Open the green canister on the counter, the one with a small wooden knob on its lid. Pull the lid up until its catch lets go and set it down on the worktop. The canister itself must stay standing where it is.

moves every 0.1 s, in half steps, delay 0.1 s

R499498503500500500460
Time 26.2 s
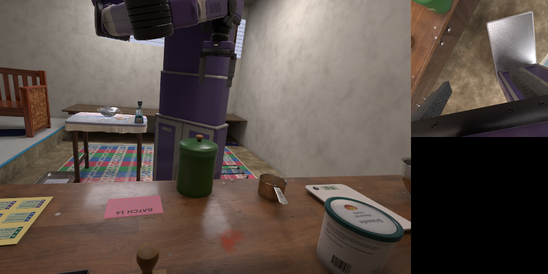C515 R509506456500600500414500551110e461468393

R493506492500496500460
R485518475498488501460e473506482
R479528458496480501460e456502471
R477534445496472501474e447496468
R473536435494468502500e440500466
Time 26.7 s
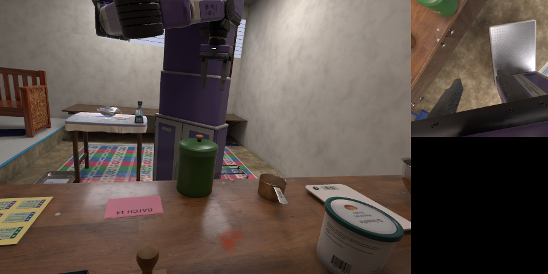C515 R506511449499600498409500541055e456469389

R474534431494466502500e436496467
R478530431492464503500e439496470
R481528433492464501500
R485524438490464501500e450492479
R485518439489464499500e454480482
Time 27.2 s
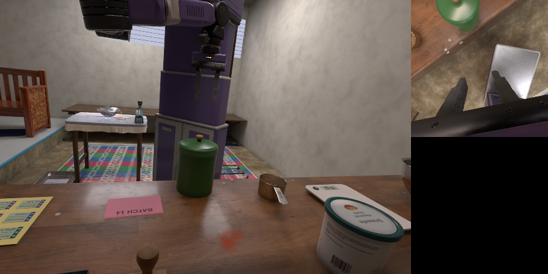C515 R500521430499600492400500509048e439469381

R488514441489464499500e454476484
R489514443489466499500e452468483
R491512444489466498500e456466483
R492510446489464498500e454482489
R495508449488464496500
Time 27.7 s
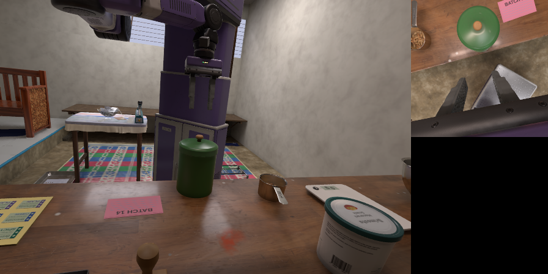C515 R498526414505598482403500476048e427462377

R494508451488466496500
R495508455490466495500
R496506457489466493500
R496504459489466493500
R495504461489466493500
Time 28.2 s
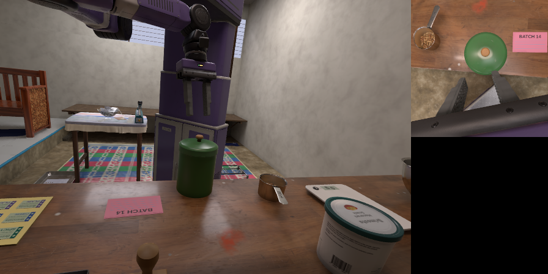C515 R497528401516596476416500445048e414460375

R496506463490466491500
R497504467490470491500
R498502475493474492500
R498502482494480494500
R498502488496484495500
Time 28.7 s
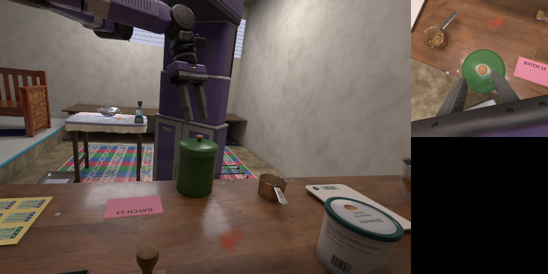C515 R496530391530592475435500424048e399461375

R497500492497490497500
R498498494497494499500
R499498498499496498500
hold
hold
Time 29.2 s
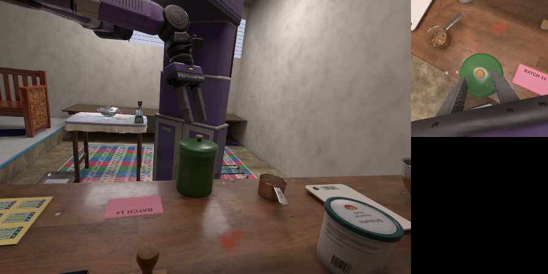C515 R496531389534591475441500419048e394461375

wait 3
R499494503
hold
R499496503
hold
hold
R503512497
R510526492
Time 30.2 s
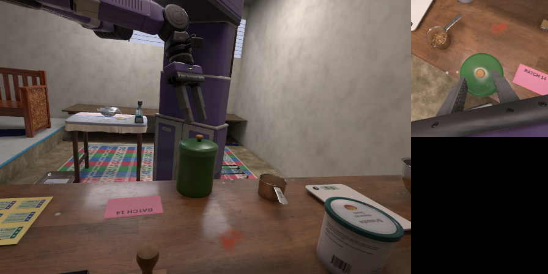C515 R496530389534591475441500419048e394461375

R514532491
R513534489
R512528492
R509522495
R506512498
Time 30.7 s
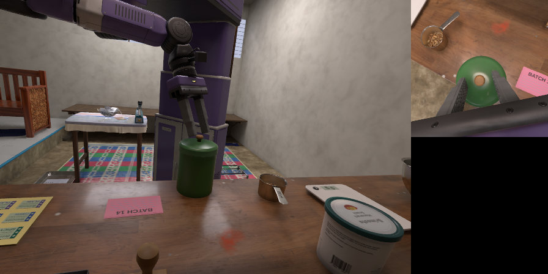C515 R500539386534591475441500419048e397467375

R502506499
R500502500
hold
hold
R499496503498500501460
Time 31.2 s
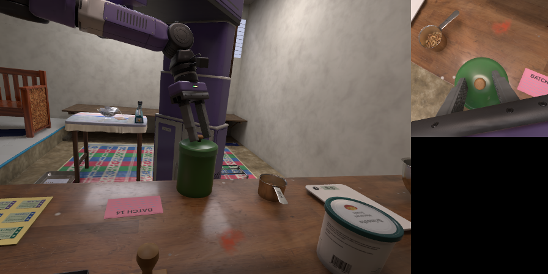C515 R501542386534591475441500419048e397468375

R499496503498500501460
R499498503500500500460
R498498501500500500473
hold
hold
hold
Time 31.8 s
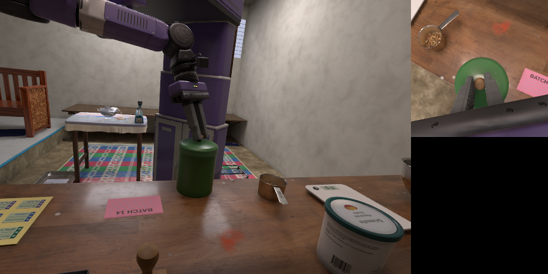C515 R501542386534591475441500419019e398468375

R499494503
R499488503
R499482503
R499476503e496494499
R499468503
R499464503
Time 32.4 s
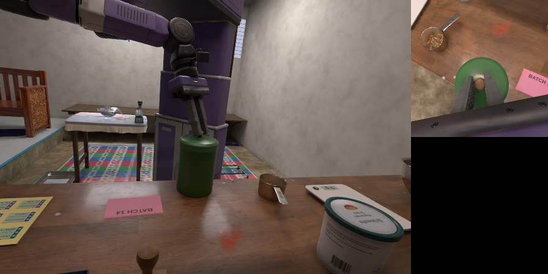C515 R501538386534591475441500419019e398466375

R501466502
R501472502
R499484503
hold
hold
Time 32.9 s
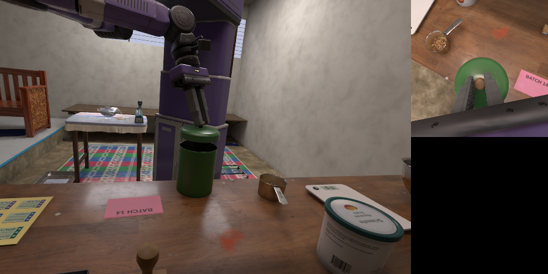C515 R501532386534591475441500419019e398462375

R497494480
R494494458
R493496437
R490498423
R490502410
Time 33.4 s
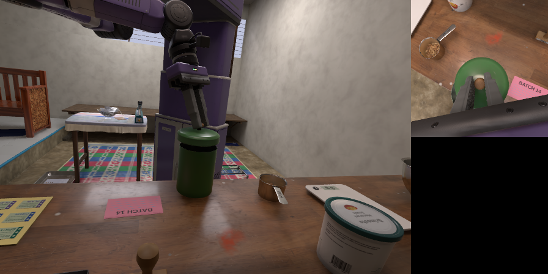C515 R500531375534591475441500419019e394461375

R491506406499500498500e478508503
R489518407e484518503
R489534413e492526503
R492554427e499534503
R492570441e508548504
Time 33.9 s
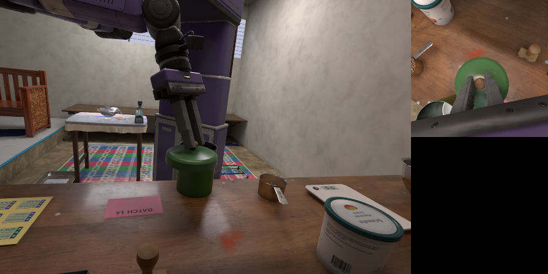C515 R497538350534591475441500419019e390464376

R495584461e510554505
R498592477
R499586492
R498572501
R499556503
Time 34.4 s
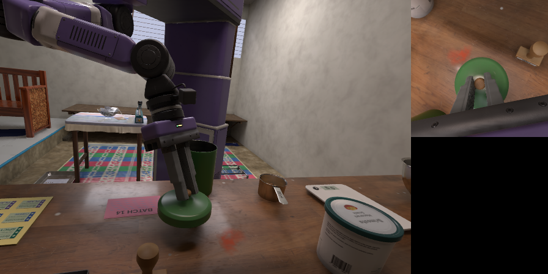C515 R496561342534591475441500419019e392478377

R499540504
R499526504
R499516503
R499510503
R499508503
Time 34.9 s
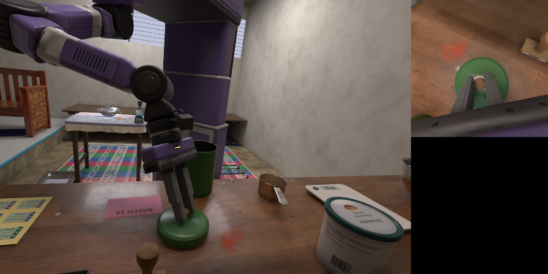C515 R496571342534591475441500419019e394484379

R501506502
R501504502
hold
hold
R499496503
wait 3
R500498500500500500522
hold
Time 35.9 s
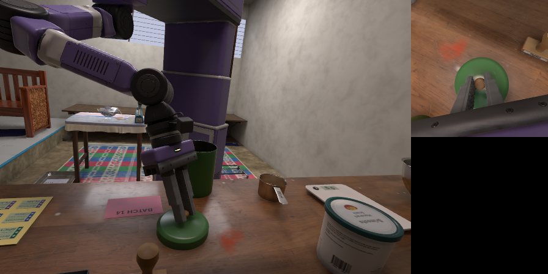C515 R496572342534591475441500419019e394485379

hold
R499496503
R499492503
R497484503
R495470504
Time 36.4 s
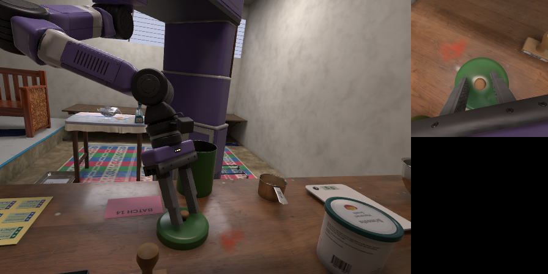C515 R497572342534591475441500419041e394484379

R494448506
R489430510
R482418515
R478420516
R484438514
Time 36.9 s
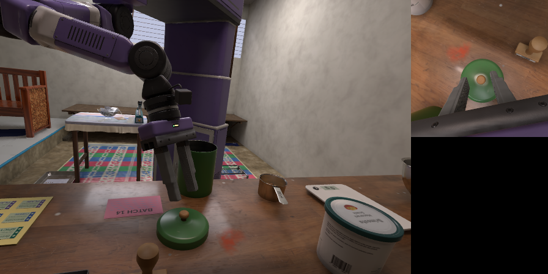C515 R494557343534590475441500419041e389475377

R488462508
R494480506
R497488503
hold
hold
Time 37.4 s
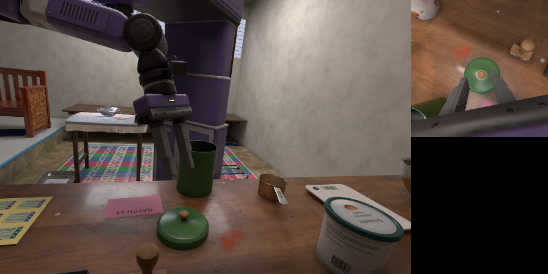C515 R491548345534591475441500419041e386469377

hold
hold
hold
hold
hold
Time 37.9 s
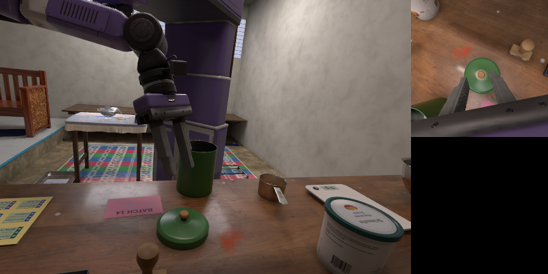C515 R491548345534591475441500419041e386469377

hold
R499496503
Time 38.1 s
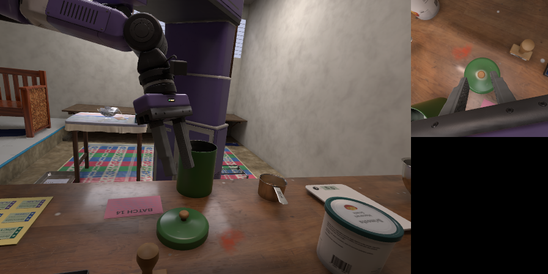C515 R491548345534591475441500419041e386469377

done
